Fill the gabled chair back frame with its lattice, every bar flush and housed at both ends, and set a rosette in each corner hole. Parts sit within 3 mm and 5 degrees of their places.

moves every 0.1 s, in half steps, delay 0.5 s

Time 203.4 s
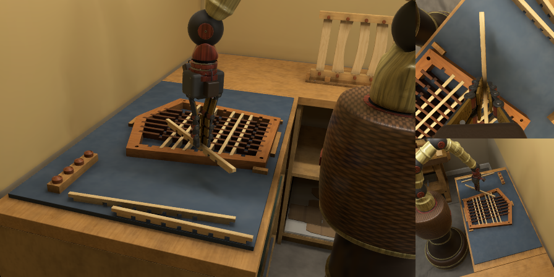C525 R503608493499600499410499457009e563452492

R516518596503548501500
R512520557504530501500
R507514527504514499500
R502506508502504499500
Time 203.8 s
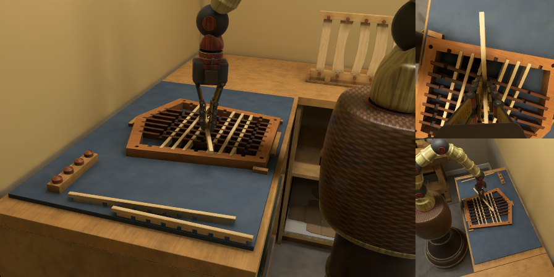C525 R507608520500600500400500503009e565452506

hold
hold
hold
R501502497496500487500
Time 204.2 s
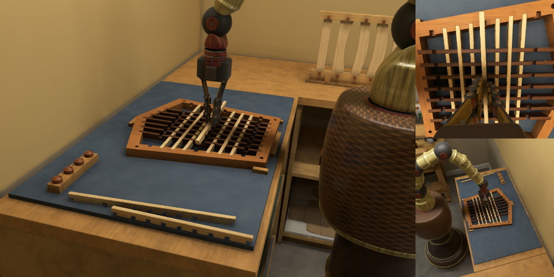C525 R509612534500600501403500526009e564455513

R498510494494500475500
R496514495495500477500
R497514499
R505508503
R508502506
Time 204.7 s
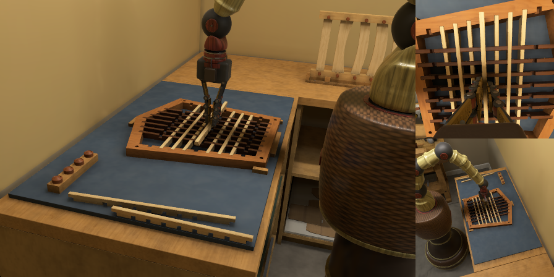C525 R509612534501600501404501527009e562456514

R509504508
R504504507
R502504506
R502506506
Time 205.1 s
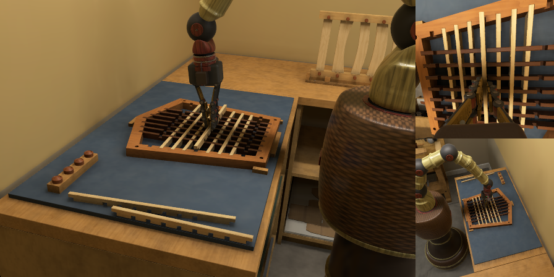C525 R508615533514599497405514526009e557461515

R503506503
R503504501
R504504499
R503502495
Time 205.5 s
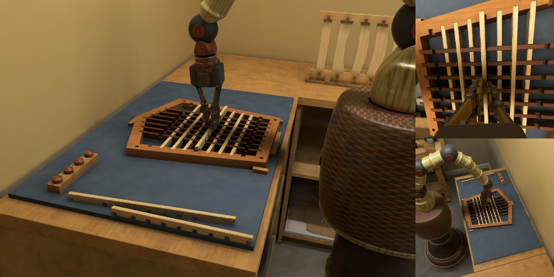C525 R508616534513599497405513526009e556461516

R501502491
R501504491
R500502494
R497502499
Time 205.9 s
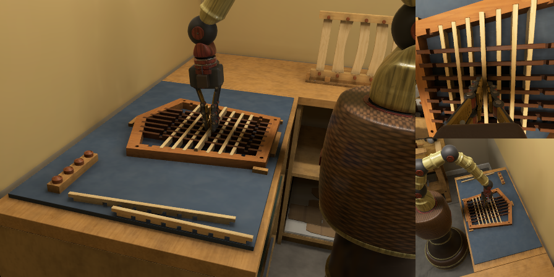C525 R508617534513599498405513527009e556462516

R496502501501500502500
R496502501501502504500
R498502501503502510500
R500500500502500514500
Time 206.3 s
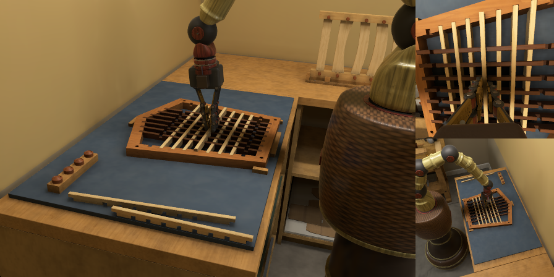C525 R508617534513599498405513527009e555462515

R503498501505500517500
R504498501505500517500
R503498501504500511500
hold
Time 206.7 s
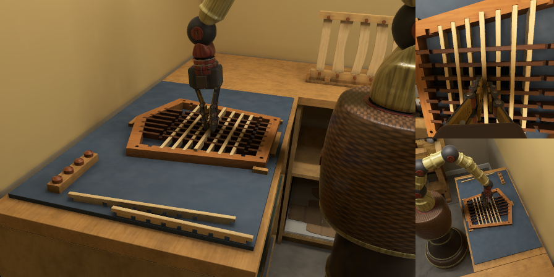C525 R508618534512599498404513527009e556462516

hold
R503496501
hold
hold
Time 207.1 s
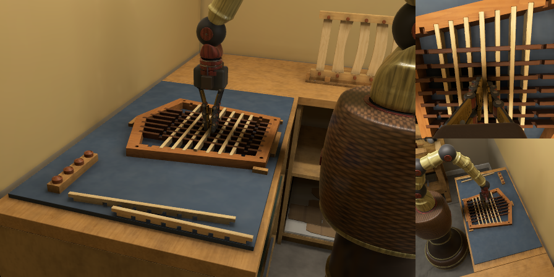C525 R508618534501600501404501527009e560459514

hold
R503498501500500500510
hold
hold
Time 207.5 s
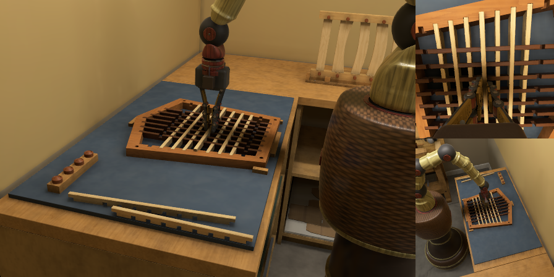C525 R508618534501600501404501527009e560459514

hold
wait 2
R503498501
R503492501
R504482499
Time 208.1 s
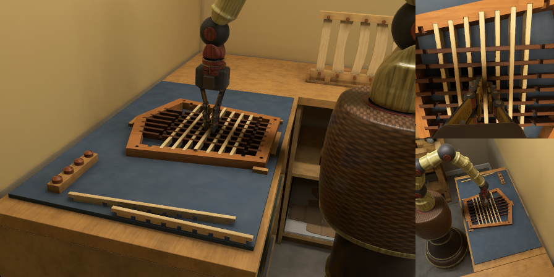C525 R508618534501600501404501527010e560459514

R512484498
R523492495
R523506495
R512512498
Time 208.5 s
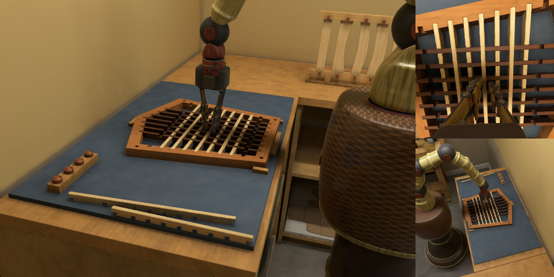C525 R508618534501600501404501527019e560459514

R503512501
hold
R502492499
R503478495501498502500
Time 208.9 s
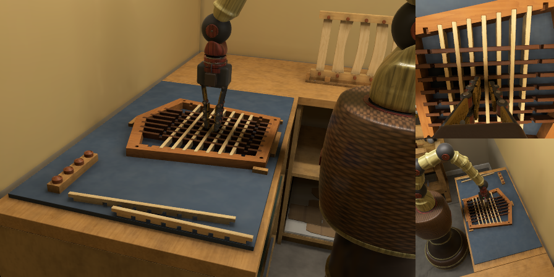C525 R511616533501600501404501527019e562457514

R498462473501488502500
R491452444500476500500
R483462407500462500500
R476478379500452500500
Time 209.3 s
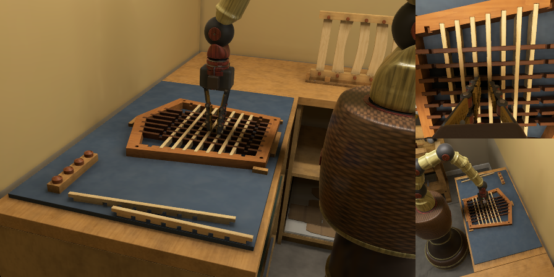C525 R511617533501600501404501527019e562458514

R475494363497446499500
R474498359497442499500
R474498359498442501500
R474496359498442501500
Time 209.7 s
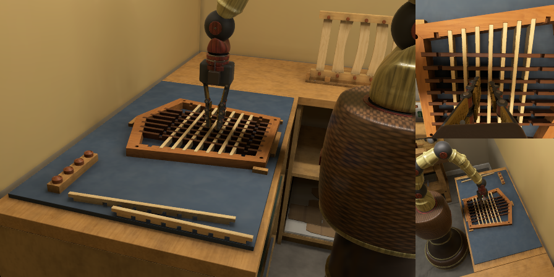C525 R510611526501600501401500516019e565453507

R474496359496442501500
R474498359496440499500
R474498359496440499500
R474498359497442499500
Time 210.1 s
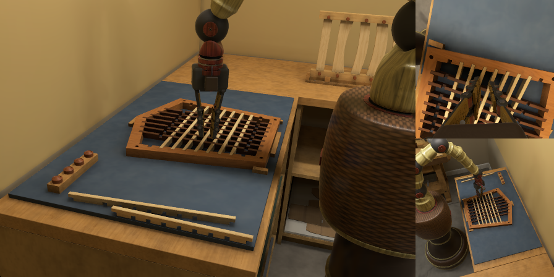C525 R504610499501600502402501478019e562453492

R474496359498442501500
R474496359498442501500
R474500364496444501500
R476504371496448499500
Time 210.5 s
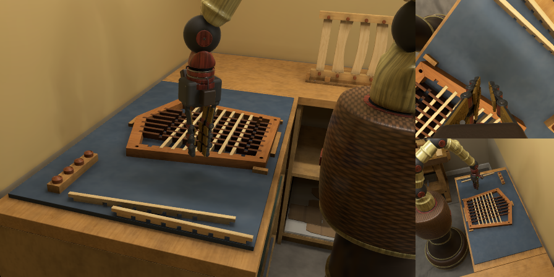C525 R499610470501600502419502441019e559456477

R481504399496458499500
R487502433498472501500
R496500468498486501500
hold
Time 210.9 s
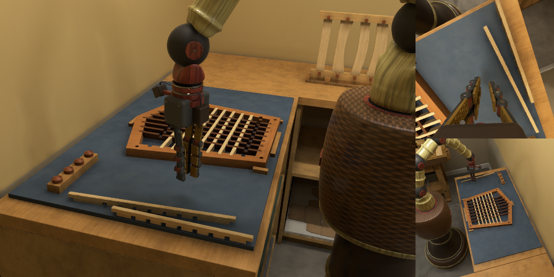C525 R493609442500600502449502414019e557461463

hold
hold
hold
R501508502
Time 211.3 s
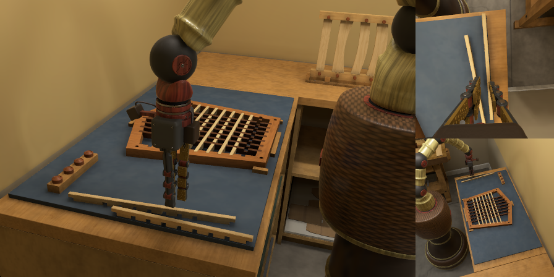C525 R489611424501600502472502404019e555465454

R503520501
R505528503
R504526501
R503522503
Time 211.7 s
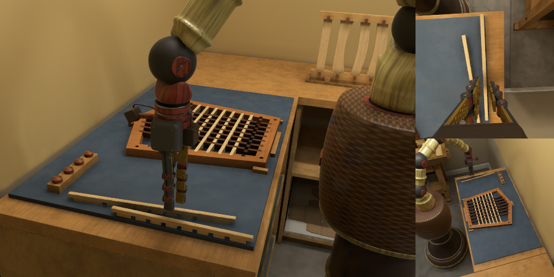C525 R489611423500600501473501404019e555465455

R503520503
R503518501
R503518501
hold
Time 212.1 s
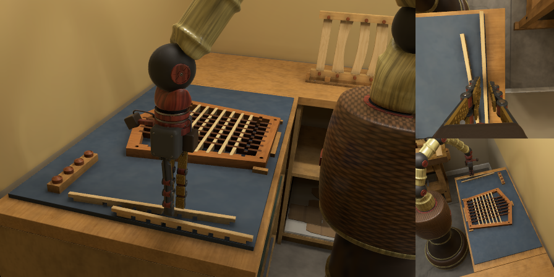C525 R489615423501600501473501404019e553468454

R503502501
hold
hold
hold
